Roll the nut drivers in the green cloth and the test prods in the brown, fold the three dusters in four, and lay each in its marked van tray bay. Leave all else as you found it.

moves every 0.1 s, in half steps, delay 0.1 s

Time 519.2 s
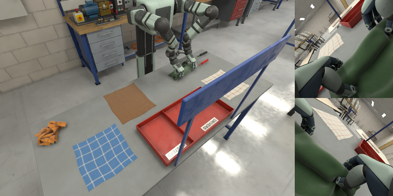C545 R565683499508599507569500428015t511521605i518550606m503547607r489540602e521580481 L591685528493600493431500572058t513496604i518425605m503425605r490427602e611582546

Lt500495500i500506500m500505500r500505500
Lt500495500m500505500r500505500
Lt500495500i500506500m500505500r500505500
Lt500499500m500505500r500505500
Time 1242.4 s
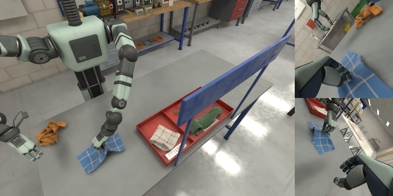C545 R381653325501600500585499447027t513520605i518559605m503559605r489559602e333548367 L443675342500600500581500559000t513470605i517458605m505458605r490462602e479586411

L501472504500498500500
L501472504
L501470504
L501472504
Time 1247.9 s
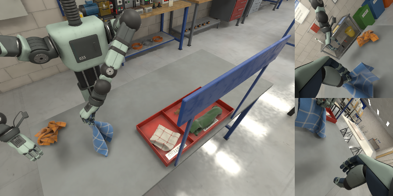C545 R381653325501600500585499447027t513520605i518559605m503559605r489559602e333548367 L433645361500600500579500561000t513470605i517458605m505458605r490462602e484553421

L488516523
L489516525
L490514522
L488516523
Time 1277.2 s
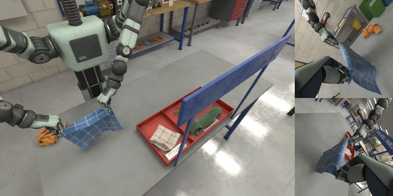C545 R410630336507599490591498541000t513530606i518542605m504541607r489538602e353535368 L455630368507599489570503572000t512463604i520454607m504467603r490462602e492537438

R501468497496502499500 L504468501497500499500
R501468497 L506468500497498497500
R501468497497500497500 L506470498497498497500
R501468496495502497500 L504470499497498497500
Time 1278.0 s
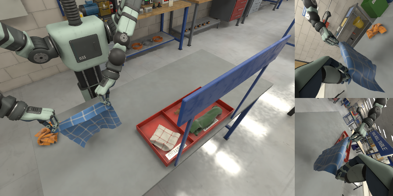C545 R411618334509599486592497539000t513530606i518542605m504541607r489538602e350530374 L457618366510598485569504572000t512463604i520454607m504467603r490462602e490530444

hold
hold
hold
hold
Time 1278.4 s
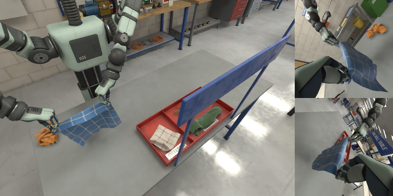C545 R411618334509599486592497539000t513530606i518542605m504541607r489538602e350530374 L457618366510598485569504572000t512463604i520454607m504467603r490462602e490530444

hold
hold
hold
hold
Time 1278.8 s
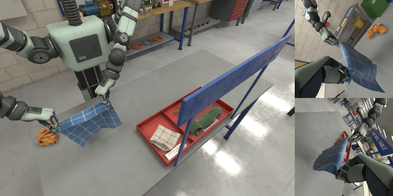C545 R411618334509599486592497539000t513530606i518542605m504541607r489538602e350530374 L457618366510598485569504572000t512463604i520454607m504467603r490462602e490530444

hold
hold
hold
hold
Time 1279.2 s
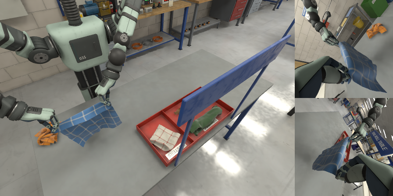C545 R411618334509599486592497539000t513530606i518542605m504541607r489538602e350530374 L457618366510598485569504572000t512463604i520454607m504467603r490462602e490530444

hold
hold
hold
hold
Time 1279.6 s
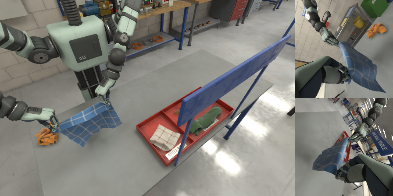C545 R411618334509599486592497539000t513530606i518542605m504541607r489538602e350530374 L457618366510598485569504572000t512463604i520454607m504467603r490462602e490530444

hold
hold
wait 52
R504498492497500499500 L506500494498498501500
R509498482495500497500 L512502484497498499500
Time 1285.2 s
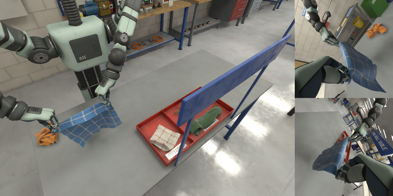C545 R411618334509599486592497539000t513530606i518542605m504541607r489538602e350530374 L457618366510598485569504572000t512463604i520454607m504467603r490462602e490530444

R512500479495502497500 L514502479497498499500
R513500477 L514502479497498499500
R514500479497502497500 L512500479495498497500
R513500481 L512500479
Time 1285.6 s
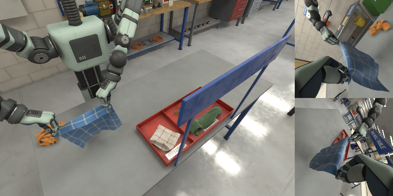C545 R414618329511598484592496538000t513530606i518542605m504541607r489538602e352531372 L459618361511598484567505574000t512463604i520454607m504467603r490462602e490532442

R511500482495500497500 L512500479497500499500
R512498479495500497500 L512500479497500499500
R514498479497502497500 L512500479495498497500
R514498479497502499500 L512500479495498497500
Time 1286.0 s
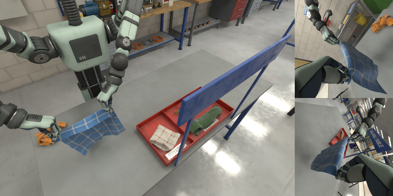C545 R416618324513597481592495538000t513530606i518542605m504541607r489538602e353533369 L461618356512598481567506574000t512463604i520454607m504467603r490462602e489534439

R513498481496502499500 L510500480496498499500
R513498481495502497500 L510500480496498499500
R515500481495502497500 L515500481497498497500
R517502480495502497500 L517502480497498497500
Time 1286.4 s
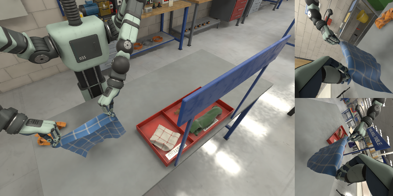C545 R419618319514597478593495537000t513530606i518542605m504541607r489538602e355535367 L464619350513597478566508575000t512463604i520454607m504467603r490462602e489536437

R517504480497502497500 L517504480495498497500
R514502479497502497500 L516504478495498497500
R514502479497502497500 L514504479495498497500
R515504481495500497500 L515502481
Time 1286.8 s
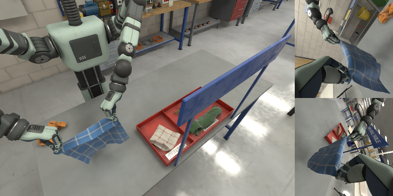C545 R423619314516596476593494535000t513530606i518542605m504541607r489538602e358538364 L468620345516596476565508576000t512463604i520454607m504467603r490462602e489538434

R517502480495500497500 L517502480496498499500
R517502480495502497500 L517504480493498498500
R517502480496502495500 L517504480
R515502481496502495500 L515504482495498497500
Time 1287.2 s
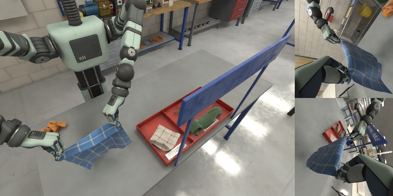C545 R426620308517595473594493535000t513530606i518542605m504541607r489538602e360541361 L471621340517595473564510576000t512463604i520454607m504467603r490462602e489541431

R507502489 L509500489
hold
R499496504498500501500
hold
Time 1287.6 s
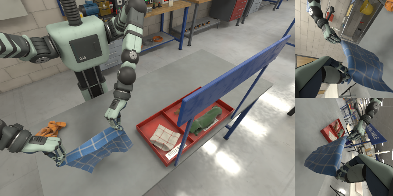C545 R428621305519594472594491534000t513530606i518542605m504541607r489538602e361544359 L473621336519594471564511576000t512463604i520454607m504467603r490462602e489543430

hold
R501500504
hold
hold
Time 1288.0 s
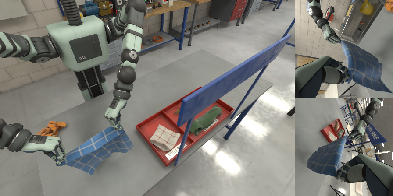C545 R428621305519594471594492534000t513530606i518542605m504541607r489538602e362543359 L473621337519594471564511576000t512463604i520454607m504467603r490462602e489543430

R501504504 L501504504
R503512503 L501512504
R503516501 L503518501
R504518501 L504518499500502500500
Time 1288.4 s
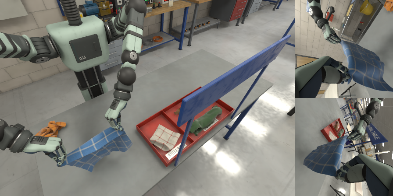C545 R429622305519594471594492534000t513530606i518542605m504541607r489538602e362544359 L473623336519594471564511576000t512463604i520454607m504467603r490462602e489544429

R504518501 L502516499
R503516501500500500500 L501516502
R497516509503500501500e499516492 L498514507500500500500
R492516515503498501500e496512495 L492514515503502501500
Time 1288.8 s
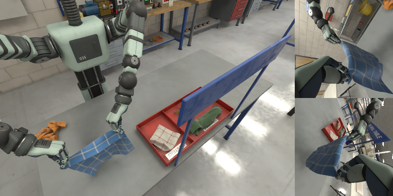C545 R429627305519594471594492534000t513530606i518542605m504542607r489538602e363547357 L474627336518594471564511576000t512463604i520454607m504467603r490462602e490547427

R490514520501496502500e499506496 L490516520504504501500
R490514520501496504500e501504497 L490516520e510510499
R490516520 L492516520503502501500e510512499
R491516518503498503500 L492516520503502501500
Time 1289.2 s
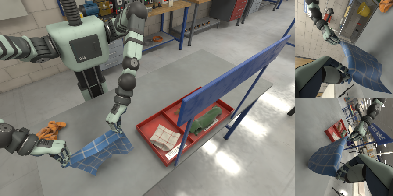C545 R427631308517595473593493536000t513530606i518542605m504542607r489538602e362547357 L471631339517595473566509575000t512463604i520454607m504467603r490462602e491548428

R490514520 L490514520503504501500
R490512520503498503500 L490512520504504501500
R490510520503496503500 L490512520505502503500
R488512521 L488512521503502503500
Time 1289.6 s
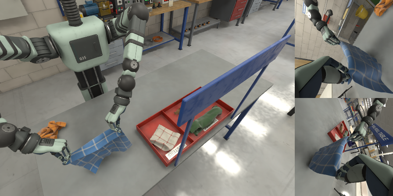C545 R425634311516596475593494537000t513530606i518542605m504541607r489538602e361547357 L469634342516596475567508574000t512463604i520454607m504467603r490462602e491548428

R488512521503498503500 L490512522503502501500
R490510520503498503500 L490510522504502501500
R490510520503498503500 L490510520504502501500
R488512521503498503500 L488512521503504501500
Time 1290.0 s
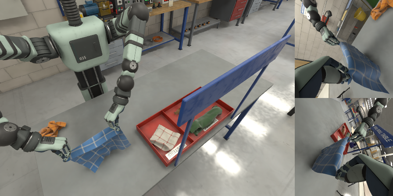C545 R422637315515596478592495539000t513530606i518542605m504541607r489538602e361547357 L467637347514597478568506573000t512463604i520454607m504467603r490462602e491548428

R488512521503496503500 L490512520503504501500
R490510520 L490512520503502503500
R490512522501498504500 L490512522505502503500
R490512520503498503500 L490512522
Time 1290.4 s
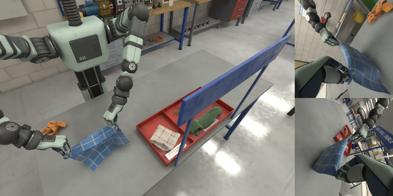C545 R420640319513597480591496541000t513530606i518542605m504541607r489538602e361547357 L464640350512597480570506571000t512463604i520454607m504467603r490462602e492549428

R490510520503496503500 L490512520503502501500
R488512521 L490512520503504501500
R488512521503498503500 L490512520504502501500
R488510521 L490512520505502503500
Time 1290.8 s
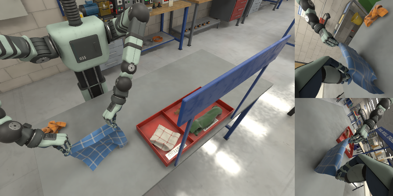C545 R417643323511598482590497543000t513530606i518542605m504541607r489538602e360547357 L462643354511598483571504570000t512463604i520454607m504467603r490462602e492549428

R488510521503498503500 L488512521
R490510520503498503500 L490512522503500501500
R490512520 L490510522503500503500
R490512520503500501500 L490510522503502503500
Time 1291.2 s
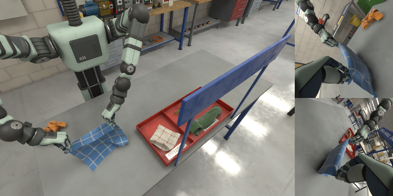C545 R415646327510598485590498543000t513530606i518542605m504541607r489538602e360547358 L459646358510598485571504570000t512463604i520454607m504467603r490462602e492549427

R488510521505500503500 L490512520503502501500
R488510521503498503500 L488512521504502501500
R488510521503498503500 L488512521505502503500
R490510520 L490510520
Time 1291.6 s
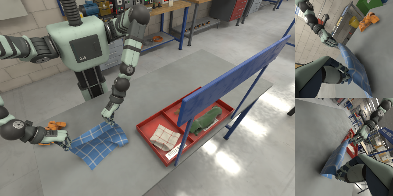C545 R412649331508599487590498544000t513530606i518542605m504541607r489538602e360547357 L457649362508599488572503569000t512463604i520454607m504467603r490462602e492550427

R490512520503500503500 L490510522503500501500
R490512520503498503500 L490510522503500503500
R488510521503498503500 L490512520503502503500
R488510521503498501500 L490512520503502501500
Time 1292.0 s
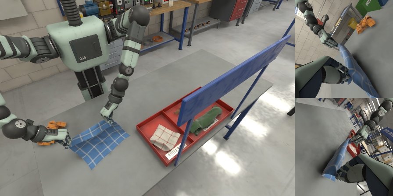C545 R410651335506599490589499545000t513530606i518542605m504541607r489538602e360547357 L454651366506599490572502569000t512463604i520454607m504467603r490462602e492551427

R488510521503498501500 L488512521504502501500
R488512521503500503500 L490510520505502503500
R492508515 L494506515
L499502509
